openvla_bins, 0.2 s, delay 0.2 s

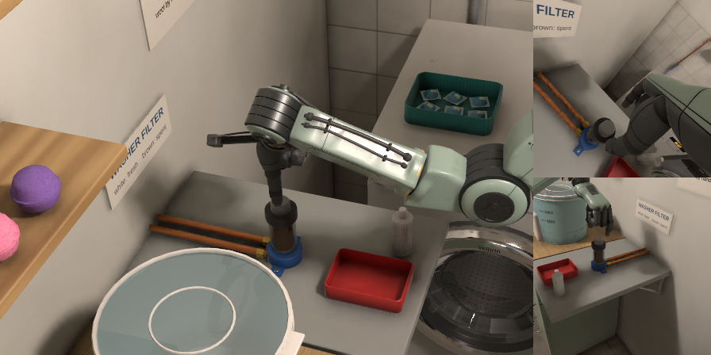R 23 1 1553, 8 76 65, 10 -65 75, 49, tips 20 10 149, 20 103 150, 8 53 90, -13 48 80. Base. Camera 1198, -8 -76 -65

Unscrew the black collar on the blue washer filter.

127 138 135 129 142 140 108 128 128 128 128 128 128 128 128 128 128 128 128 128 128 128
